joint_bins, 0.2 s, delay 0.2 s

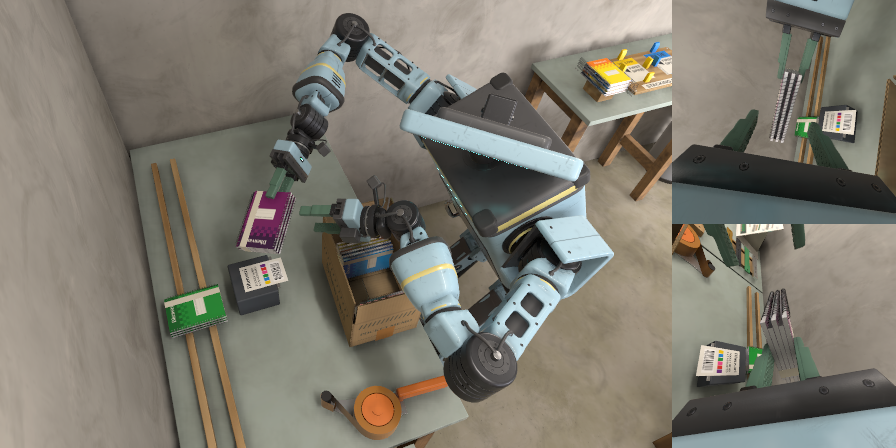R joints 152 51 -120 117 58 -11 -22, 576 -102 324, 62 72 -31, 41 5 91, 28. L joints 130 36 -84 129 40 -62 -1, 517 5 348, 77 -54 -33, -41 -3 -91, 69. Torso joints 392. Base. Camera 708 652 1211, -22 -57 -79, -95 32 3

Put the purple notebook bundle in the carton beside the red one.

129 127 128 128 129 128 128 0 128 129 128 129 128 128 128 161 128 128 128 128
